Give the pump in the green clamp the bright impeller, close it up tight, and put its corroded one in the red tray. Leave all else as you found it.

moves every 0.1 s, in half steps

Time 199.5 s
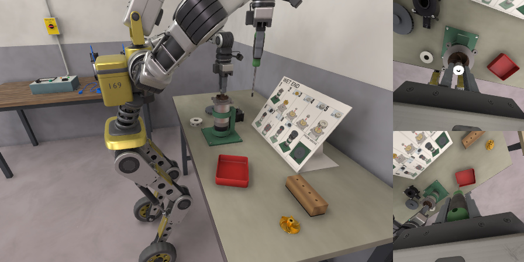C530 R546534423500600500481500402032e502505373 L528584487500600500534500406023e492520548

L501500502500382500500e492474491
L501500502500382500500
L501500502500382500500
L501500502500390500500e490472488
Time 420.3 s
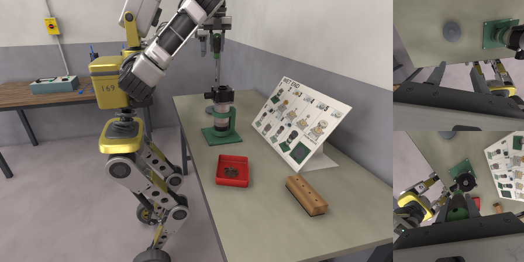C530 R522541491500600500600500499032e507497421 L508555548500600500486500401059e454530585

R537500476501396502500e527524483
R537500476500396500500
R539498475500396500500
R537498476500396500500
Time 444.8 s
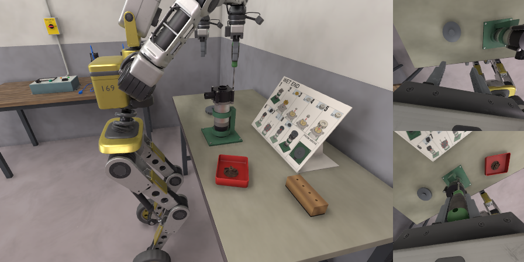C530 R539547480500600500478500403032e504493417 L508555548500600500486500401059e454530585

R501510502499616503500e479486516
R501510502500616500500e488492510
R499508503500608500500e499500503
R501498502498566501500e504504500
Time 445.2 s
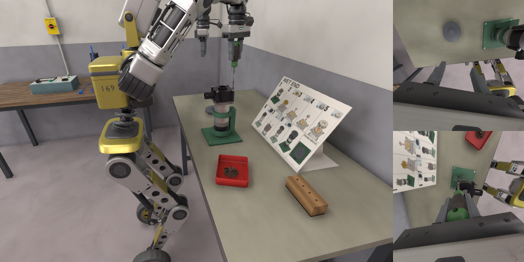C530 R539547480500600500415500448032e501491419 L508555548500600500486500401059e454530585

R500488500499516503500
R500486500501458502500
R499492498502410499500
R499498498500390500500
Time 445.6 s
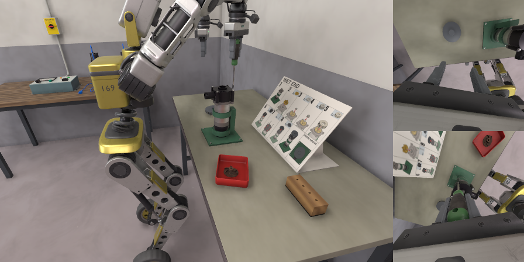C530 R539546480500600500443500418032e504493417 L508555548500600500486500401059e454530585

R500498500500388500500
R500498500500386500500e520518490
R502500499500386500500e513514491
R499500498500388500500
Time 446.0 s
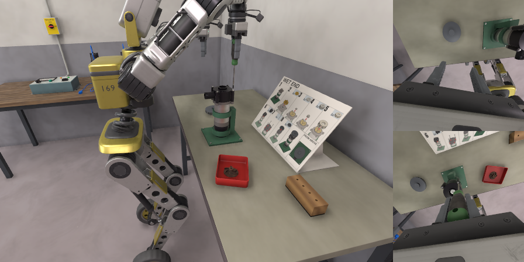C530 R539545480500600500525500403032e508497415 L508555548500600500486500401059e454530585

R500500500501388502500e516516492
R502500499501386502500
R502500499500386500500
R500500500500386500500
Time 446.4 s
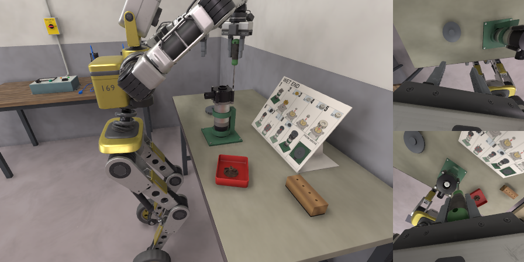C530 R539545479500600500590500456032e512501413 L508555548500600500486500401059e454530585

R500500500501386502500
R502500499501386502500e513518499
R502500499500386500500
R501498502500388500500
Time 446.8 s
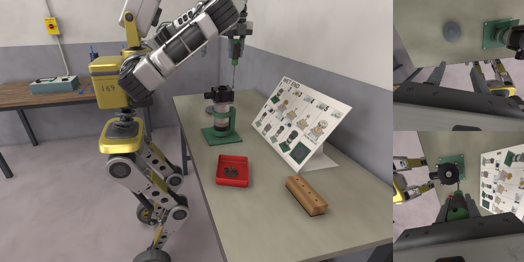C530 R539545479500600500592500540032e515505413 L508555548500600500486500401059e454530585

R501500502500388500500
R501500502500386500500
R500500500501386502500e508514502
R500500500501386502500
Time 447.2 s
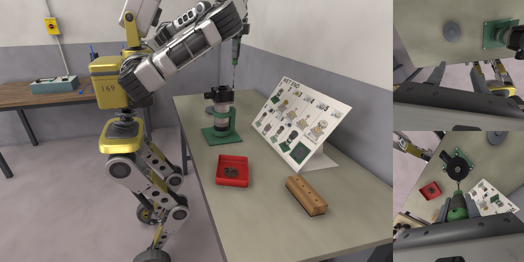C530 R539545480500600500530500595032e518510413 L508555548500600500486500401059e454530585

R501500502500386500500e501502502
R499500503500386500500
R498498501500394500500
R500500500500434500500e503504501
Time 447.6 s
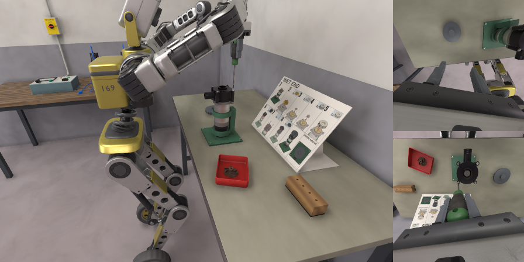C530 R539545480500600500453500588032e519512414 L508555548500600500486500401059e454530585

hold
R498498501500496500500
hold
R500500500
R500502500
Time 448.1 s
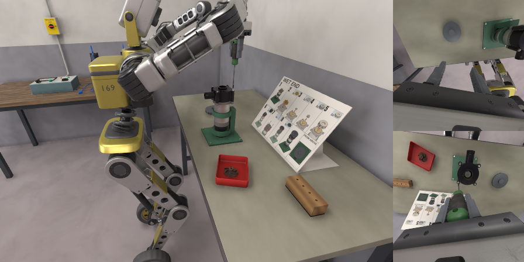C530 R539545480500600500449500586032e519511414 L508555548500600500486500401059e454530585

R500514500
R502524499500506500500
R502518499500536500500
R500510500500566500500
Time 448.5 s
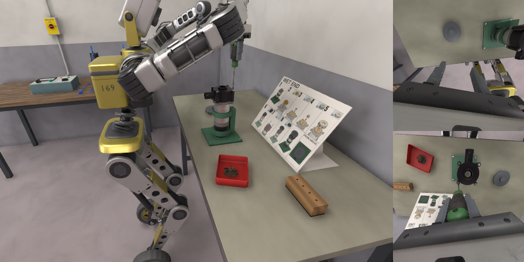C530 R539547480500600501459499591032e520512413 L508555548500600500486500401059e454530585

R500510500498580501500
R502510499498580501500
R500510500498562501500
R500510500500542500500
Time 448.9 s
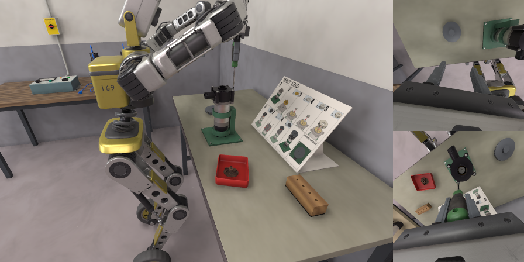C530 R539547480500600500512500599032e519510413 L508555548500600500486500401059e454530585

R500510500500530500500
R500510500498528501500e494494499
R500510500498528501500
R500510500498532501500
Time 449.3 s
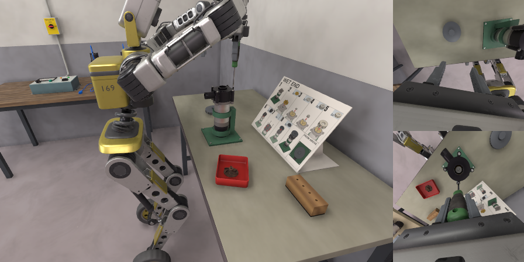C530 R539547480500600501534499594032e518508413 L508555548500600500486500401059e454530585

R500510500498552501500
R500510500498570501500
R500510500498570501500
R500510500498562501500
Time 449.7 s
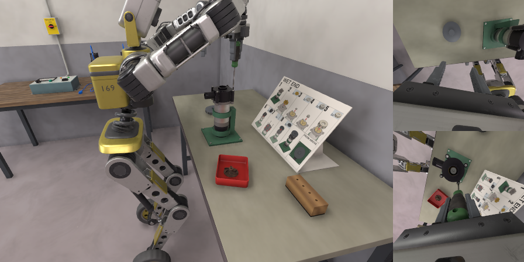C530 R539547480500600500571500570032e516507413 L508555548500600500486500401059e454530585

R500510500498558501500e492488498
R499510498500556500500e490486499
R499510498500556500500
R500510500498552501500
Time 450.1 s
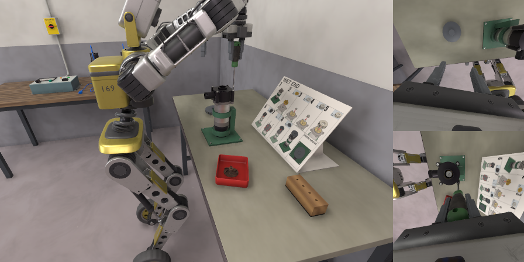C530 R539547479500600501594499534032e514504412 L508555548500600500486500401059e454530585

R501510502498532501500
hold
R500510500
hold
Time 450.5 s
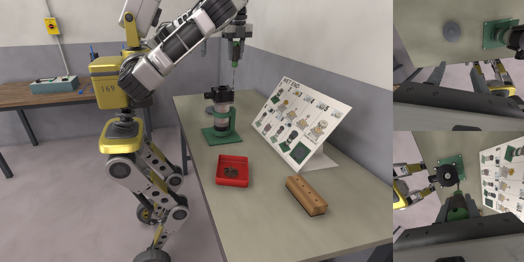C530 R539547479500600501598500521032e514503413 L508555548500600500486500401059e454530585

R500510500498502501500
R500510500498508501500
R500510500498516501500
R500510500498520501500
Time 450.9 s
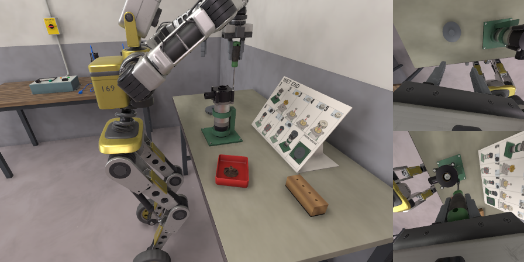C530 R539547480500600500599500513032e514503413 L508555548500600500486500401059e454530585

R500510500498520501500
R500510500498520501500
R500510500498520501500
R500510500499520503500
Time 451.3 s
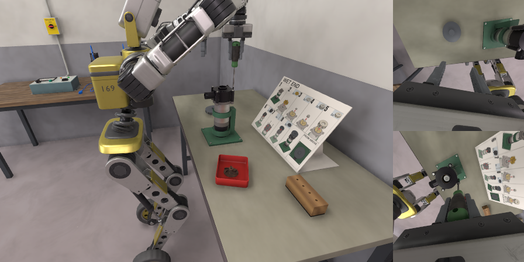C530 R539547480500600500600500500032e513502413 L508555548500600500486500401059e454530585

R502510499499520503500
R500510500500520500500
R500510500500520500500
R500510500498516501500
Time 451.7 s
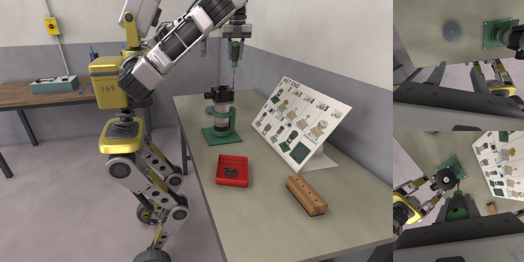C530 R539547479501600500599500487032e513502413 L508555548500600500486500401059e454530585

R502510499499512503500
R500510500499510503500
R500510500498510501500
R500510500498510501500
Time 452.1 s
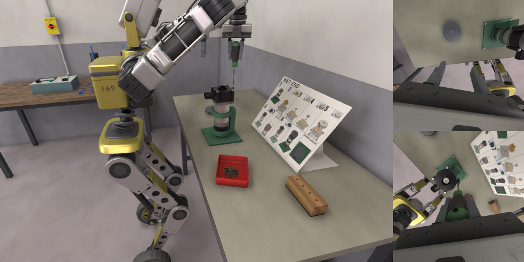C530 R539547480500600500598500482032e512501413 L508555548500600500486500401059e454530585

R500510500498510501500
R500510500499514503500
R500510500499518503500
hold
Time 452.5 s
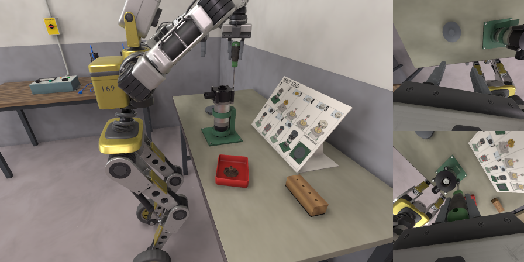C530 R539547480500600500597500475032e512501413 L508555548500600500486500401059e454530585

R500500500500500500500
hold
hold
hold
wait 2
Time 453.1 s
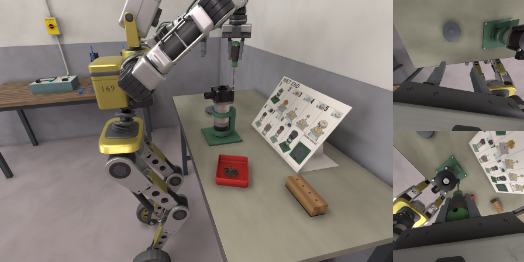C530 R539547480500600500597500477032e512501413 L508555548500600500486500401059e454530585

R500500500500496500500
R500498500500490500500
R500492500
R500482500
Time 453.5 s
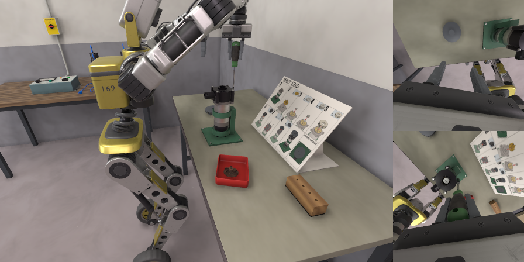C530 R539547480500600500598500481032e512501413 L508555548500600500486500401059e454530585

R500470500500498500500
R502466499
R501478502
hold
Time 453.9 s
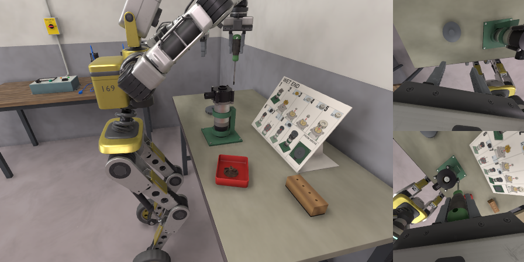C530 R539541480500600500598500482032e511500414 L508555548500600500486500401059e454530585

R500500500
hold
hold
hold
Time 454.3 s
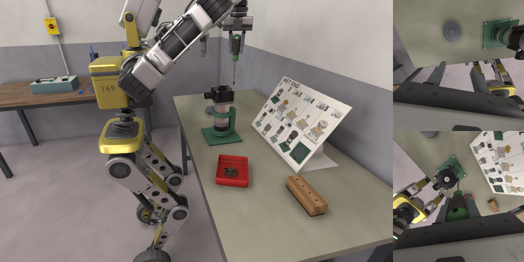C530 R539541480500600500598500482032e511500415 L508555548500600500486500401059e454530585

R500484496498502501500 L500472500
R501470487498510501500 L500446500e502464489
R504470459500534500500 L501440502e495446484
R509478425500560500500 L509450506500498500500e494448483
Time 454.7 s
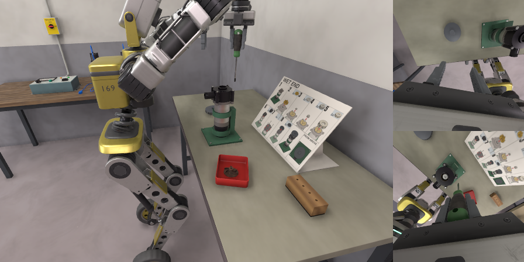C530 R540536473500600500594500465032e510498412 L509545549500600500486500401059e454524583

R513486399500580500500 L531466518500494500500e508464483
R514494386500592500500 L549480532500490500500e521480484
R516498380500598500500 L552498536500488500500e526490488
R513498380498598501500 L547516532502490499500
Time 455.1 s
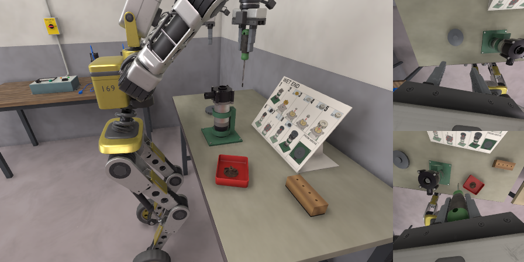C530 R543535448500600501549501413032e505495392 L518542555500600499493499400059e458518580

R514498381497598499500e460492423 L539550527502490499500
R513498387497594499500e459496433 L531584523500492500500
R511498410498574501500e469500449 L520606516500494500500
R508498435498552501500e483508463 L514614510502494499500
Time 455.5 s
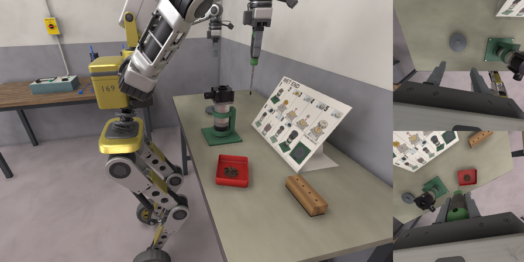C530 R546534426499600500488500401032e497494377 L524561559499600500499500400059e459524582

R504500466497528499500e494508480 L509618506
R502500489499510498500 L505618504499496498500
L501618502
L500618500500498500500
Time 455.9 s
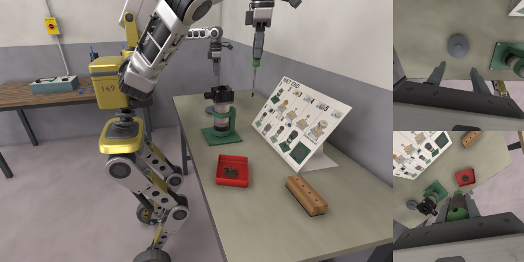C530 R546534423500600500480500402032e496495374 L525587560500600500501500400059e458533585

L499618498500498500500e505530504
L500618500e504524502
L500614500499498498500
L500610500
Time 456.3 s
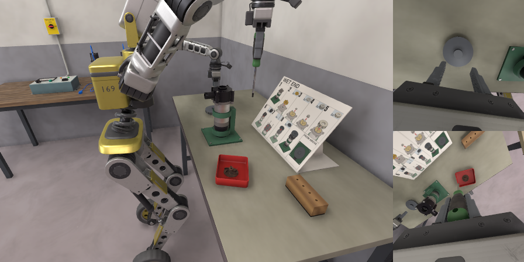C530 R546535423500600500480500402032e496495374 L525613560500600500503500400059e459540586

L500588500500498500500
L500562500
L500532500
hold
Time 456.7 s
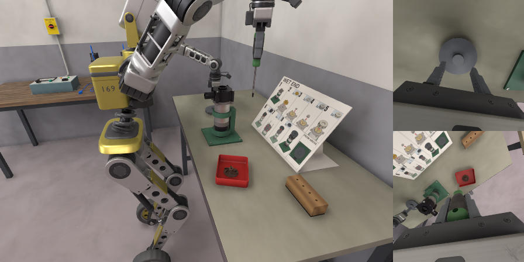C530 R546534423500600500480500402032e496495374 L525624560499600500504500400059e462545585

hold
hold
hold
L500518500
L501536502
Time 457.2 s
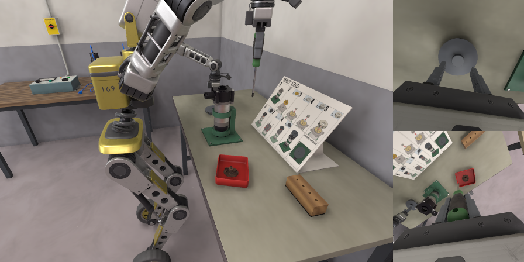C530 R546534423500600500480500402032e496495374 L525627560500600500504500400059e462545585

L499544503
L500546500
L500542500e511510495
L501534502e511506495
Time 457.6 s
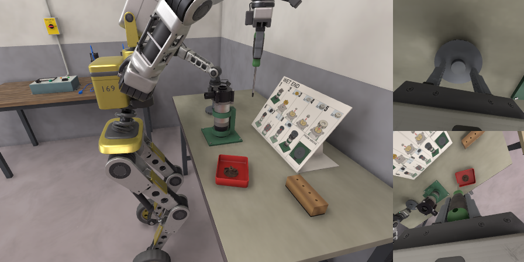C530 R546534423500600500480500402032e496495374 L525636560500600500504500400059e465548584

L500520500
hold
hold
L500500500500500500460
L500500500500500500460
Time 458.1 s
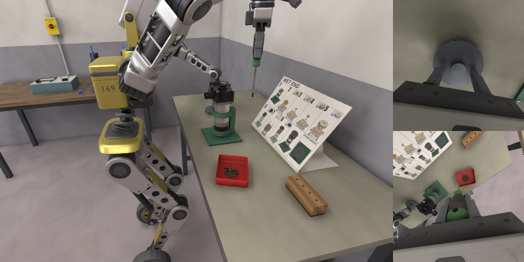C530 R546535423500600500480500402032e496495374 L525638560500600500504500400059e466549583

L500500500500500500460
L500500500500500500465
hold
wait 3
L500470500
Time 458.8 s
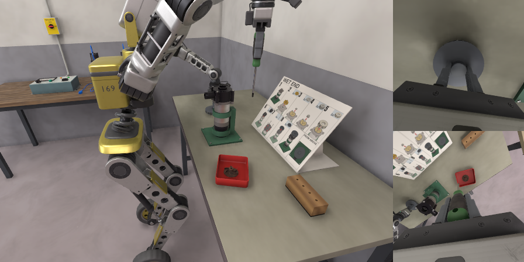C530 R546534423500600500480500402032e496495374 L525638560500600500503500400034e466549583

L500438500
L500408500
L498390501e472460508
L499380498
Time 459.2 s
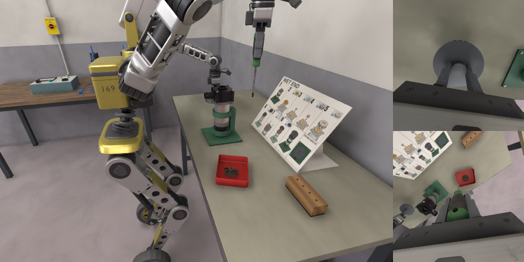C530 R546535423500600500480500402032e496495374 L525616560500600500504500400034e461543585

L500380496
L501380487
L501382476
L502388458e510456489
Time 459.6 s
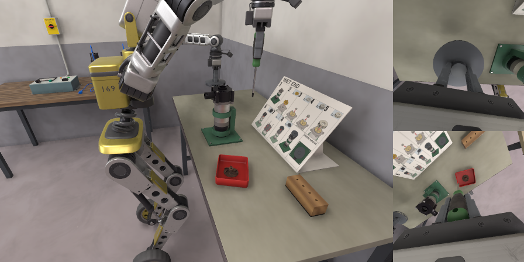C530 R546534423500600500480500402032e496495374 L525590556500600500504500400034e459536585

L501396442
L502412422
R500500500 L504428407
L505446394
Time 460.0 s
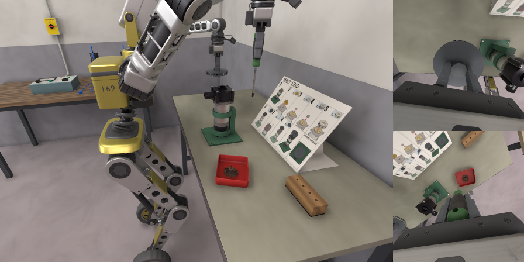C530 R546535423500600500480500402032e496495374 L526572538500600500504500400034e466526580

L503462386e552458455
L503476384e555458448
L504486381e557466441
L504496378e560472435
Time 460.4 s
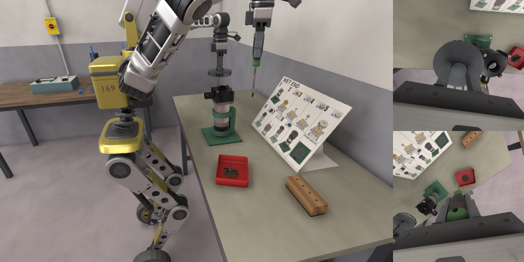C530 R546535423500600500480500402032e496495374 L527567512500600500504500400034e478518568

L506502380e559476429
L504506388e553482428
L504512402e545490433
L503518434
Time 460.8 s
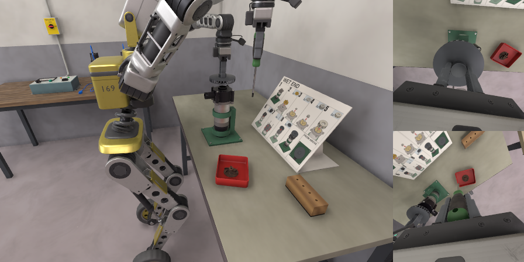C530 R546535423500600500480500402032e496495374 L528569489499600500503500400034e490513553

L502522466
L501516487
hold
hold
hold
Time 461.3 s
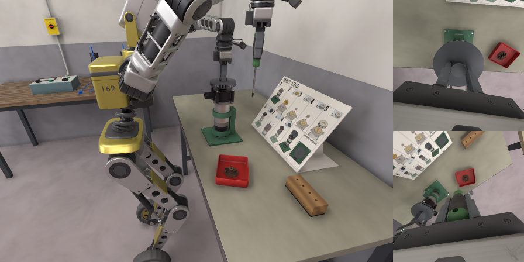C530 R546534423500600500480500402032e496495374 L528572487500600500504500400034e492514549

L499502503
L499506503
L498510501
L500510500
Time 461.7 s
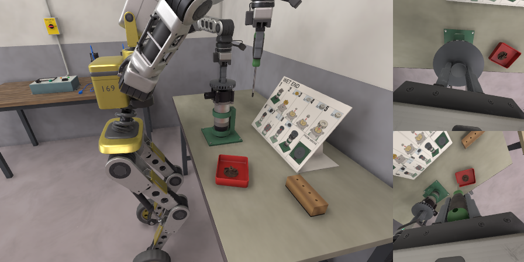C530 R546534423500600500480500402032e496495374 L528573487500600500504500400034e493515550

L501510502
L500510500
L500508500
hold
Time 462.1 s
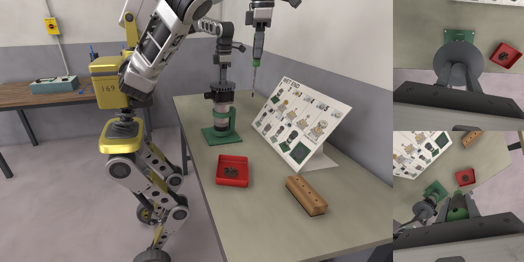C530 R546534423500600500480500402032e496495374 L528575487500600500504500400034e493516550

hold
L500508500
L500514500
L500522500
L500528500
